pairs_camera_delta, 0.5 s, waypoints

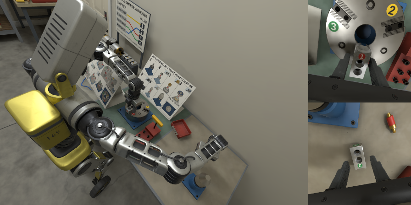R 264 320 811, -22 62 75, -86 -48 15, 46. L -143 37 879, -22 62 75, 65 67 -36, 43. Base. Camera 820, 21 -62 -75

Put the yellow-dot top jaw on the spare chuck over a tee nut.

L: position x=-11 y=-116 z=-119 rotation rx=+0.8 ry=-2.1 rz=-3.1 grip=+4 | base forward=+0 left=+0 turn_left=+0.0
